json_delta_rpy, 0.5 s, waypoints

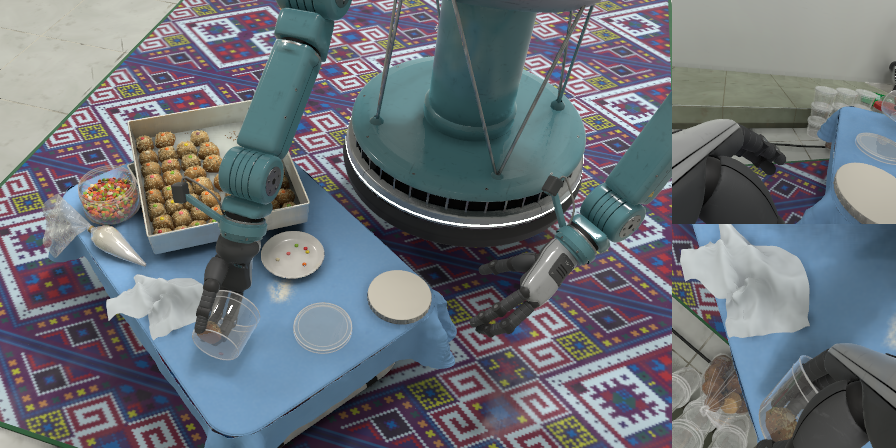R 617 -275 70, 94 -6 -34, -34 2 -94, 30, tips 15 25 124, 21 69 125, 4 71 125. L 420 88 38, 4 -76 -65, -100 -4 -1, 92, tips 15 7 124, 21 -100 125, 4 -100 125. Camera 1102 39 851, -67 -18 -72, -28 96 2

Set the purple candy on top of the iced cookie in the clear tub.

{"right": {"position": {"x": -3.0, "y": 0.1, "z": -2.2}, "rotation": {"roll": -0.1, "pitch": -3.7, "yaw": -0.5}, "grip": 0.17, "thumb": {"thumb_x": 0.6, "thumb_y": 3.9, "thumb_z": -0.5}, "index": {"index_x": 0.0, "index_y": 0.0, "index_z": -0.2}, "middle": {"middle_x": -0.3, "middle_y": -3.6, "middle_z": -1.0}}, "left": {"position": {"x": 0.0, "y": 0.0, "z": 0.1}, "thumb": {"thumb_x": 0.1, "thumb_y": 0.0, "thumb_z": 0.0}, "index": {"index_x": -0.1, "index_y": 0.1, "index_z": 0.0}, "middle": {"middle_x": 0.1, "middle_y": -0.2, "middle_z": 0.0}}}
